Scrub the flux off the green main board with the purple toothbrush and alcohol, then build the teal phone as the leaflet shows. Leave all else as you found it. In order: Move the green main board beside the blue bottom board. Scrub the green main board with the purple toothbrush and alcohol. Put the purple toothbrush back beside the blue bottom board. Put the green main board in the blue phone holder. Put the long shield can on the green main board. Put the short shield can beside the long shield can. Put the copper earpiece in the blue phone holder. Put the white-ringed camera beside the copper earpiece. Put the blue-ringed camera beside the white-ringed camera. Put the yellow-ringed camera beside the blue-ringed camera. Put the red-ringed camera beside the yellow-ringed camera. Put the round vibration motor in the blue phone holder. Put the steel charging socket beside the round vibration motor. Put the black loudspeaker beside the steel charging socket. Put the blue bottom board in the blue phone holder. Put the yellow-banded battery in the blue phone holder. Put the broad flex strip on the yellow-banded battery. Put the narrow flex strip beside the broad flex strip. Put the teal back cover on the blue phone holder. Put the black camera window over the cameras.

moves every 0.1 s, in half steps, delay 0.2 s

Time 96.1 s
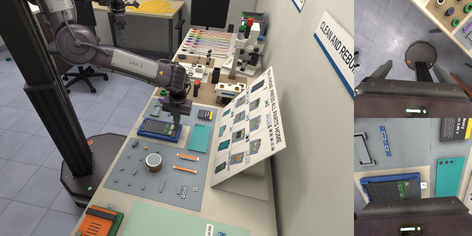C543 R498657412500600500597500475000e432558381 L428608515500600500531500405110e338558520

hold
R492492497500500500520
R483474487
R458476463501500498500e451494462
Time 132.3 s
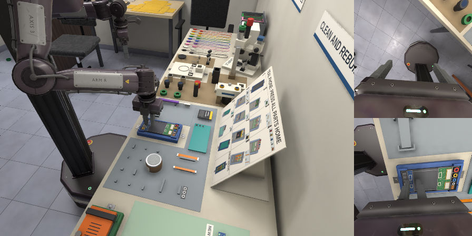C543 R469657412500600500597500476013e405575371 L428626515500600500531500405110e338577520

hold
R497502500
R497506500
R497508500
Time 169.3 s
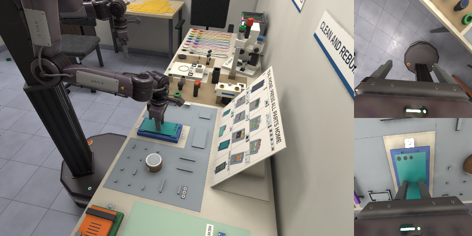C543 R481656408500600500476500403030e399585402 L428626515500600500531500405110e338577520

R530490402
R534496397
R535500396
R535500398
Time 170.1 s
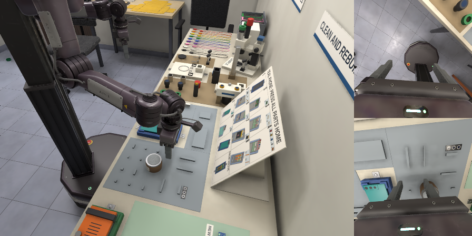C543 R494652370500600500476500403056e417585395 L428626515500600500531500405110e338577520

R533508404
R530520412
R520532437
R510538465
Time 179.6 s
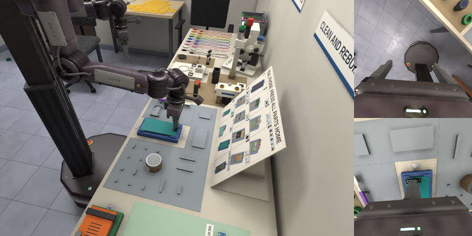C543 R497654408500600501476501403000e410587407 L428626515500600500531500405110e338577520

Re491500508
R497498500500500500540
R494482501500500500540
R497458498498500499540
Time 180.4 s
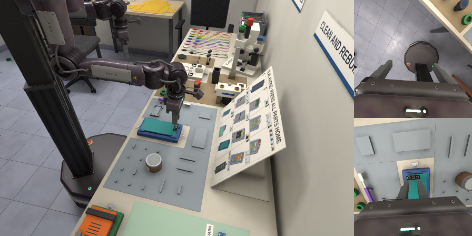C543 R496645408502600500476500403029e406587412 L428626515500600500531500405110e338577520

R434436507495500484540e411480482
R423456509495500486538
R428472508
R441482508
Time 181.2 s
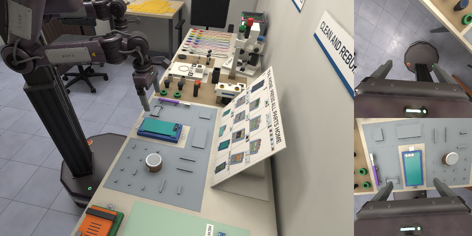C543 R474624410517598496476500403110e375578407 L428626515500600500531500405110e338577520

R498500499
hold
R497500498
R497502498
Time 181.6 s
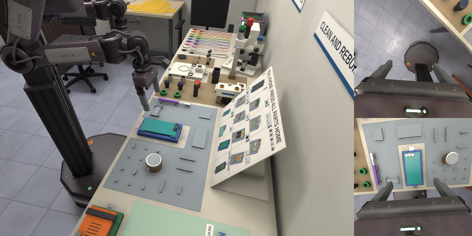C543 R474624411517598496476500403110e375578406 L428626515500600500531500405110e338577520

hold
hold
R498498499
hold
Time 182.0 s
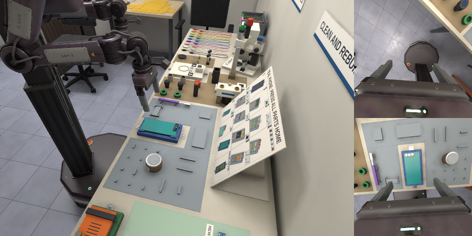C543 R474624410517598496476500403110e375578407 L428626515500600500531500405110e338577520

hold
hold
hold
hold
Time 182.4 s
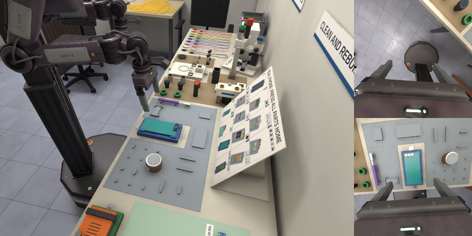C543 R474624410517598496476500403110e375578407 L428626515500600500531500405110e338577520

hold
hold
hold
hold
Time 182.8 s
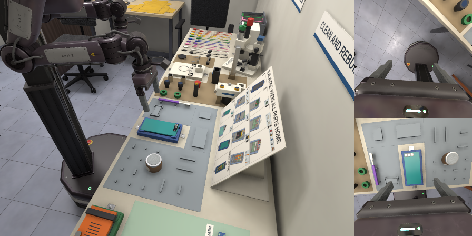C543 R474624410517598496476500403110e375578407 L428626515500600500531500405110e338577520

done
